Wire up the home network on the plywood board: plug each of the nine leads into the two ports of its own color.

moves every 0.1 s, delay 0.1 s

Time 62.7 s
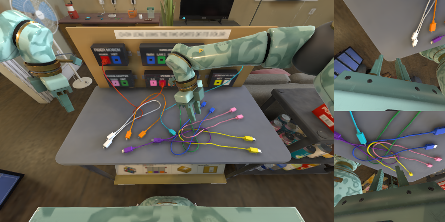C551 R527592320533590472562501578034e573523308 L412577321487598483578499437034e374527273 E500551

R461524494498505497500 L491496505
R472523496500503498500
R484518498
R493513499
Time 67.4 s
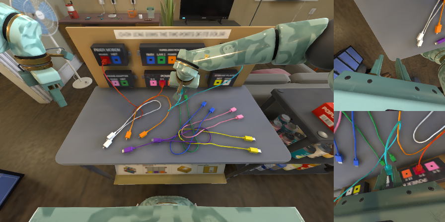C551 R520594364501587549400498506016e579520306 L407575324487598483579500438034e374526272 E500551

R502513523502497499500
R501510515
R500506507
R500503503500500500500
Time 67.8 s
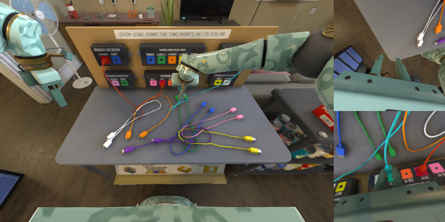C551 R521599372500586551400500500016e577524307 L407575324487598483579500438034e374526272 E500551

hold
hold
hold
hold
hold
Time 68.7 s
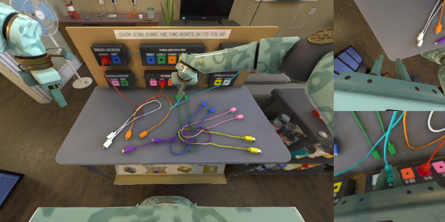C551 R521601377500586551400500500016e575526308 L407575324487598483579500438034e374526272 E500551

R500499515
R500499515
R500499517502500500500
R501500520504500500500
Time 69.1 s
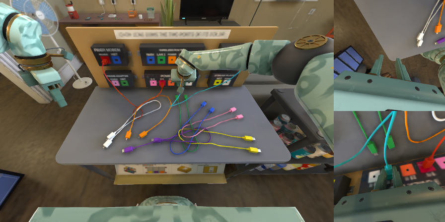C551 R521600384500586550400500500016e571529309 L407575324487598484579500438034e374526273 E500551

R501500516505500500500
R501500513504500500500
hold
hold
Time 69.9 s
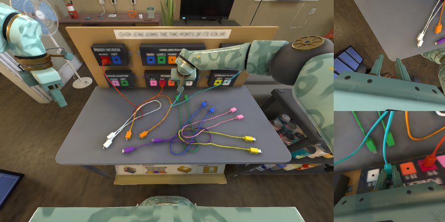C551 R521600384500586551400500500016e571529309 L407575324487598483579500438034e374526272 E500551

hold
hold
R500500498499500500518
hold
hold
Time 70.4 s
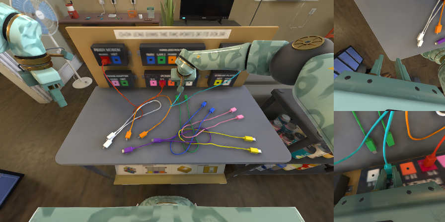C551 R521600384500586551400500500024e571529309 L407575324487598483579500438034e374526272 E500551

hold
hold
hold
R499491491500500500506
R496483480500500501500
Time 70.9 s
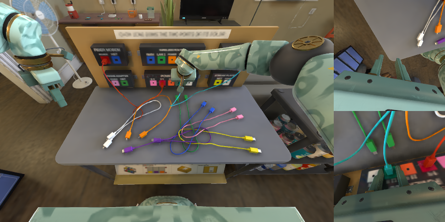C551 R521600384500586550400500500034e571529309 L407575324487598483579500438034e374526272 E500551

R490479470499504503500
R484479463497509505500e507483496
R480483463494518511500
R480489469491527516500
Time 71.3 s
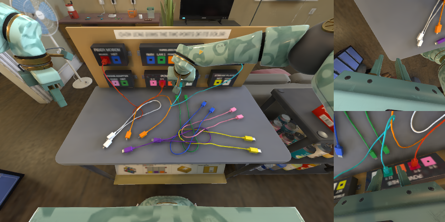C551 R515592370499588548401494509040e574522307 L407575324487598483579500438034e374526272 E500551

R482493474488533517500
R483495476487534517500
R482496478488535516500
R482497478488535514500
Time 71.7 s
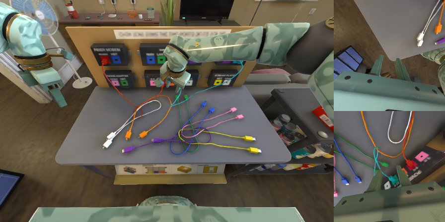C551 R508589359496594534421476557040e573522307 L407575324487598483579500438034e374526272 E500551

R482499478487535512500
R482499479487535511500
R482499479487537510500
R481500479487537508500
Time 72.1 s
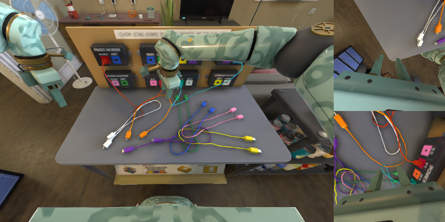C551 R498588349492598517474481595040e568525309 L407575324487598483579500438034e374526272 E500551

R481501480486536507500
R480502480486536506500
R481502480486537504500
R481503480485537502500
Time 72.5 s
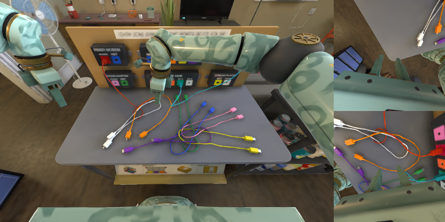C551 R491589342488599503522499598040e564529309 L407575324487598483579500438034e374526272 E500551

R481503481485536501500
R480504480485536500500
R480504481484536498500
R481505481484536496500
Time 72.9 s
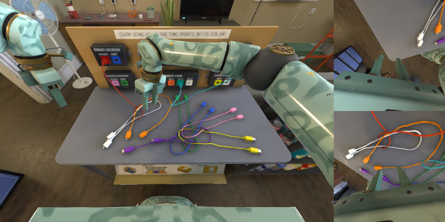C551 R482591333485598488569520569040e558534309 L407575324487598483579500438034e374526272 E500551

R480505481484536495500
R481506482484535494500
R481507482483534492500
R480508482483534491500
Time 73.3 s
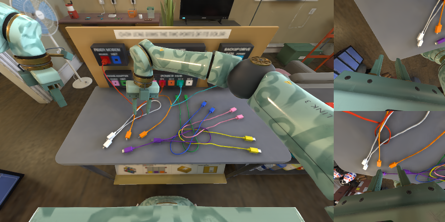C551 R474593325481594472595524517040e550539309 L407575324487598483579500438034e374526272 E500551

R479510481483534490500
R479512480483532489500e479520493
R479516481487525490500
R480518483491516494500
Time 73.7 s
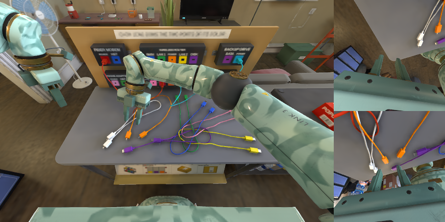C551 R464598317478588458594507466040e541547306 L407575324487598483579500438034e374526272 E500551

R486517487496508497500
R493514493
R497509498500500500500
R499503499
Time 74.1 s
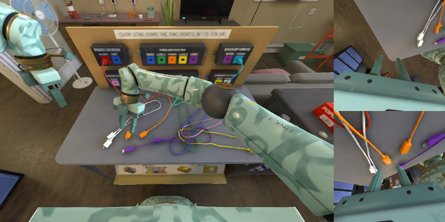C551 R459605313478587455590501456040e536552303 L407575324487598483579500438034e374526272 E500551

hold
R501500500
hold
hold
R500509498500502500500
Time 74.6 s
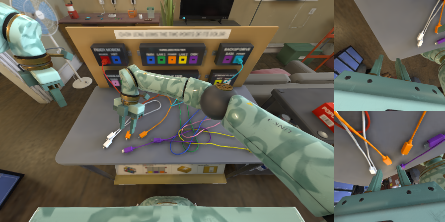C551 R459606313478586455590501456040e535553303 L407575324487598483579500438034e374526272 E500551

R501518496500504500500
R501520496
R500518498
R500511500
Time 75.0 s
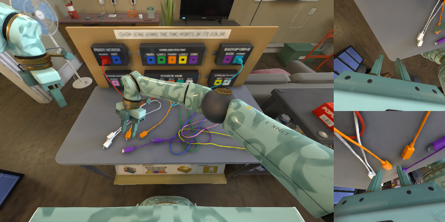C551 R459612312476586456588501453040e536557302 L407575324487598483579500438034e374526272 E500551

R500504500
hold
hold
hold
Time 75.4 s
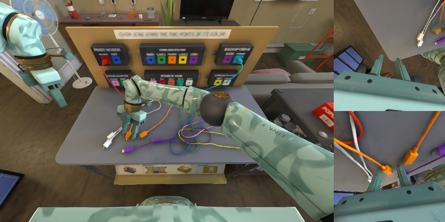C551 R459615312476586456588501453040e535558302 L407575324487598483579500438034e374526272 E500551

R500500500501500500460
hold
R501500499500500500500
hold
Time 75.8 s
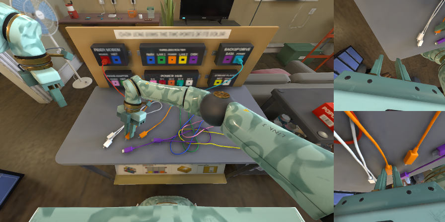C551 R459615312476587456588501453016e536558302 L407575324487598483579500438034e374526272 E500551

hold
hold
R502488501
R505476504501499500500
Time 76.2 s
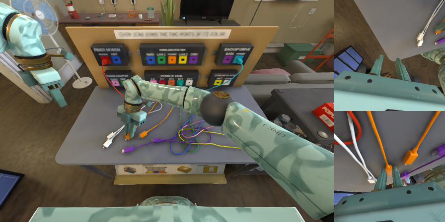C551 R459615312476587456588501453016e536558302 L407575324487598483579500438034e374526272 E500551

R511470510505491504500
R516470514510482507500
R517476515514474509500
R516483514517469510500
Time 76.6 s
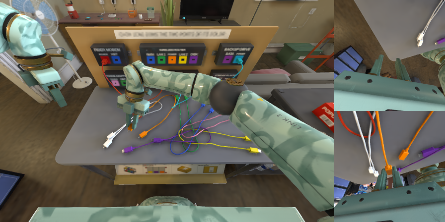C551 R465602318478590463596514477016e543549306 L407575324487598483579500438034e374526272 E500551

R515487514518467510500
R515488514517467508500
R515490515517466507500
R516491515517465506500
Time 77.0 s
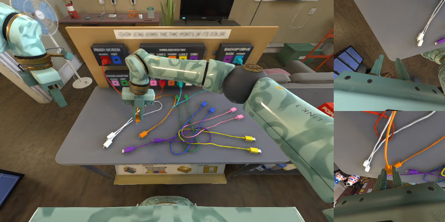C551 R472597324481596478591525532016e550541308 L407575324487598483579500438034e374526272 E500551

R516492515516465504500
R516492515516464502500
R516493516516464501500e513488501
R517494516516464500500
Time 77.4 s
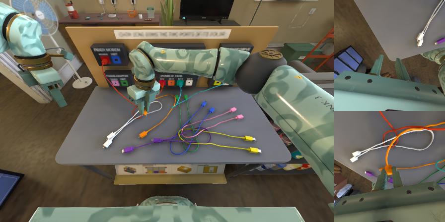C551 R478594330485598491565517574016e554536309 L407575324487598483579500438034e374526272 E500551

R516495516515464499500
R516495517515464497500
R516497516515464495500
R516497517514464494500
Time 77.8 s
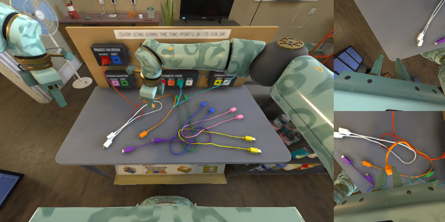C551 R485592337488599507516495598016e559531309 L407575324487598483579500438034e374526272 E500551

R515497517514463493500
R516498517514464491500
R516499517513464490500
R515499517512465489500
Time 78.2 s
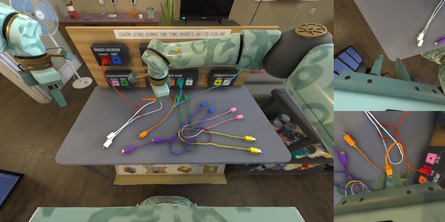C551 R493591346493597525455475586016e564524309 L407575324487598483579500438034e374526272 E500551

R515500518513465487500
R514501518513466485500
R514501518512467484500
R514502519511467483500
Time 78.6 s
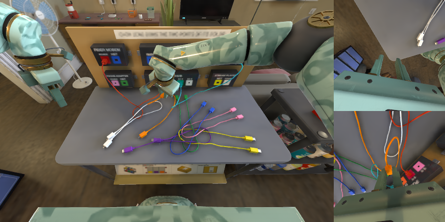C551 R498592353496592538418475551016e566520308 L407575324487598483579500438034e374526272 E500551

R515505522511468482500
R516507526511470482500
R515510528507479487500
R513513528503490493500
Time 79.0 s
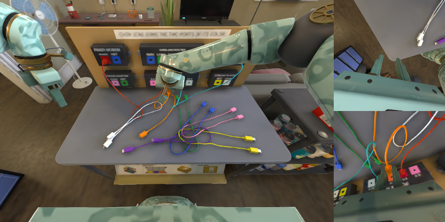C551 R505594363499586551400495506016e566518307 L407575324487598483579500438034e374526272 E500551

R508513523
R504510515501499499500
R501505507
R500502502
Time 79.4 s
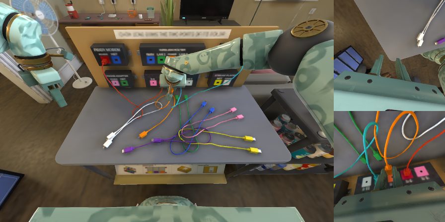C551 R508599372500585553400500500016e565523308 L407575324487598483579500438034e374526272 E500551

R500501500
hold
hold
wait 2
R500500508500499501500
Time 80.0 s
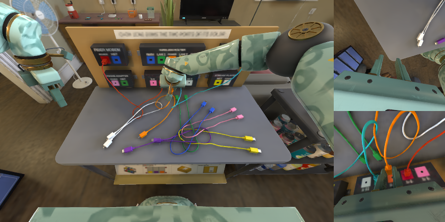C551 R508600373500585553400500500016e565524309 L407575324487598483579500438034e374526272 E500551

R500500516499499501500
R500500517499499500500
R500500515
R500500514501500500500
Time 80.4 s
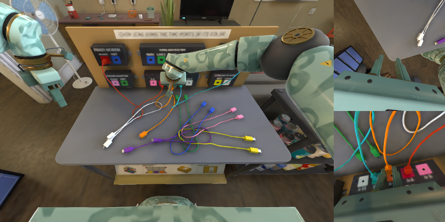C551 R508600378499586552400499499016e563526309 L407575324487598483579500438034e374526272 E500551

R500499515
R500499518503500500500
R501500520504500500500
R501500517505500500500
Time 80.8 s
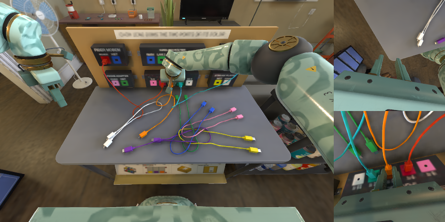C551 R508600384499586552400499499017e559530310 L407575324487598484579500438034e374526273 E500551

hold
hold
R501500505501499500500
R501500499499499500500
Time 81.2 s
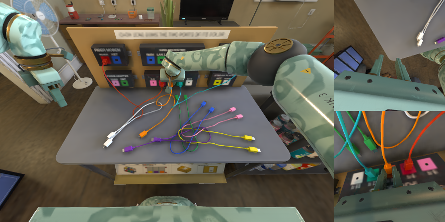C551 R508600386499585553400499500016e558530310 L407575324487598484579500438034e374526273 E500551

R501500498
R501500498
hold
R501500498499500500500
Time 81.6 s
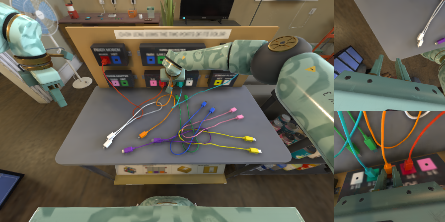C551 R508600384499585553400499499016e560529309 L407575324487598483579500438034e374526272 E500551

hold
hold
R501500498499500500518
hold
hold
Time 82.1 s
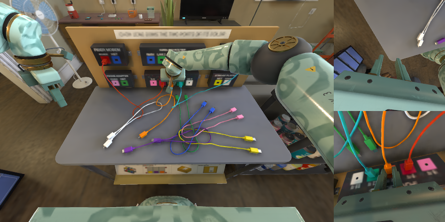C551 R508600384499585552400499499028e560529309 L407575324487598483579500438034e374526272 E500551

hold
hold
hold
R501491491 L511502498
R504483482 L523506496500501500500
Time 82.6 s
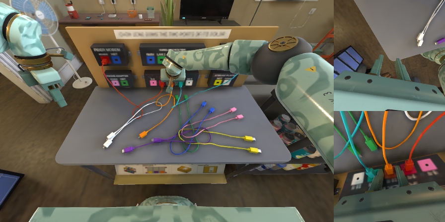C551 R508600384499586552400499499034e560529309 L407575324487598483579500438034e374526272 E500551

R511476473500501500500 L535509494498503502500
R519474466499503501500 L543511493497504504500
R528474461495508503500 L551514492495505505500
R535477460492514504500e541478487 L554516491494506506500
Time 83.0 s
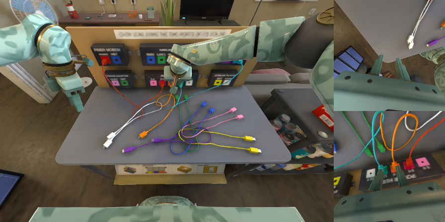C551 R516588369500587550400497504034e574515306 L426581320481596480575501434034e382527284 E500551

R539480461491517504500e539481485 L555517491494506506500
R542484462490518504500 L553518492494505505500
R544486463490519504500 L553520492494506505500
R545487464490519503500 L553520491494506505500
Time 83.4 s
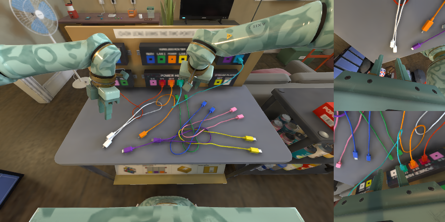C551 R531581354504592539404493527034e587509300 L447587317471592474570501428034e396529296 E500551

R547490464490519502500 L552524491494505504500
R548491465491520501500 L548527492494505504500
R549492467491520500500 L539527494496504503500
R548493468492519500500 L528524496498502501500
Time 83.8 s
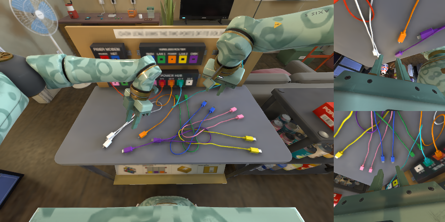C551 R551577340510596526416495554034e603505290 L468598313462587468563500423034e419536307 E500551

R543495472494515500500 L516519498
R537497476496509499500 L507514499
R527498482497504499500 L502508499e501510498
R518499488 L500503500500500500500
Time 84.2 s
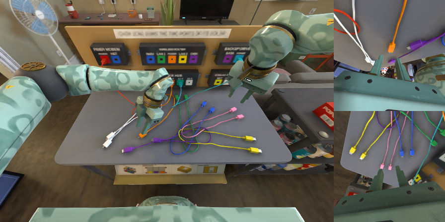C551 R569575328514598516427499569034e618505276 L475606312461586468563499422034e428544309 E500551

R510499494 L499501500
hold
L500500500
hold
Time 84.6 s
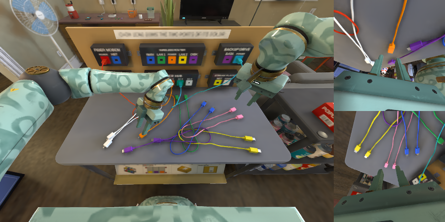C551 R572576327514598515427500569034e620506274 L475607312461586467563499422034e428545309 E500551

L500501499
L500509499
L501518499500499500500
L501521499
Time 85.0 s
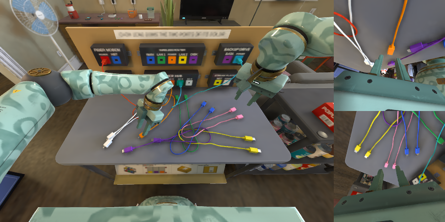C551 R572575327514598515427500569034e620506275 L475610312461586467563499422034e428546309 E500551

L500518499
L499511499
L500504499
L500501500
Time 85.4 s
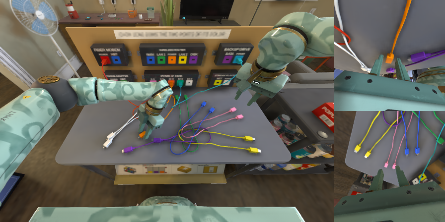C551 R572575327514598515427500569034e620506274 L475616312461586467563499423034e429551308 E500551

hold
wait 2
L500499499500500500466
hold
hold
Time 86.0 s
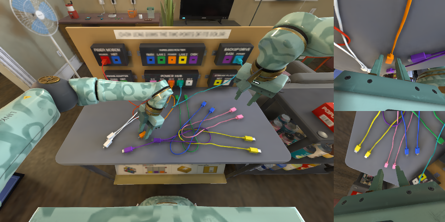C551 R572576327514598515427500569034e620506274 L475617312461586467563499423033e429551308 E500551

hold
hold
hold
L500488497
L501475495500501499500
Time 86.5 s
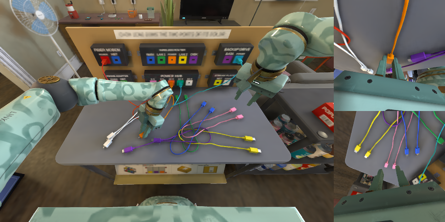C551 R572576327514598515427500569034e620506274 L475616312461586467563499423016e429550308 E500551

L508465499500507496500
L516459504500515493500
L520460508500524489500
L521464510501530487500e506475502
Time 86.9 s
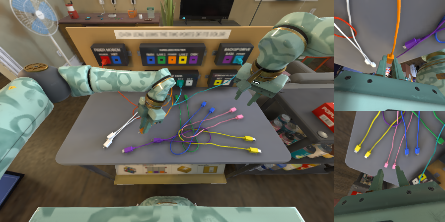C551 R572575327514598515427500569034e620506274 L479603312463589472554496416016e430541309 E500551

L521468512502533487500
L521469513502534489500
L521470516503535491500
L521472518504535492500
